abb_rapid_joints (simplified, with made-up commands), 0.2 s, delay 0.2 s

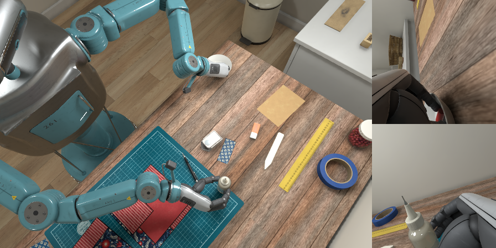R joints 90 -3 -82 58 20 -30 128, 728 179 822, 22 86 -45, 97 -25 0, 30, tips 15 23 125, 20 68 126, 4 67 125. L joints 98 85 -96 125 34 -101 64, 431 532 772, -36 50 -79, -81 -58 0, 10, tips 15 -29 124, 15 -64 126, 6 -44 74. Torso joints 119. Camera 788 39 1593, -33 26 -91, 74 67 -8
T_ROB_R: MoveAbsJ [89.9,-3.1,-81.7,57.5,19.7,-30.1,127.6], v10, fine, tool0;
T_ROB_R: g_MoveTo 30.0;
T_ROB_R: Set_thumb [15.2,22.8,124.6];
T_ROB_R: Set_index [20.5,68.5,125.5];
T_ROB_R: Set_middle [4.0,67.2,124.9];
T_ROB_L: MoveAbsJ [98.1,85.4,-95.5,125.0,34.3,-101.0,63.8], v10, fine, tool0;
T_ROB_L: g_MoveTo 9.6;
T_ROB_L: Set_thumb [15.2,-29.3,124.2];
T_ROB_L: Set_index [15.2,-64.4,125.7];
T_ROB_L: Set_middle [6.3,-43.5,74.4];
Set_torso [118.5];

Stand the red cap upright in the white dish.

T_ROB_R: g_MoveTo 32.3;
T_ROB_R: Set_thumb [15.2,21.3,124.7];
T_ROB_R: Set_index [20.7,70.0,125.7];
T_ROB_R: Set_middle [3.9,69.1,125.1];
T_ROB_L: MoveAbsJ [98.1,85.4,-95.5,124.9,34.4,-101.0,63.8], v10, fine, tool0;
T_ROB_L: g_MoveTo 0.2;
T_ROB_L: Set_thumb [15.2,-35.4,124.2];
T_ROB_L: Set_index [16.4,-55.2,125.0];
T_ROB_L: Set_middle [6.3,-43.5,74.5];
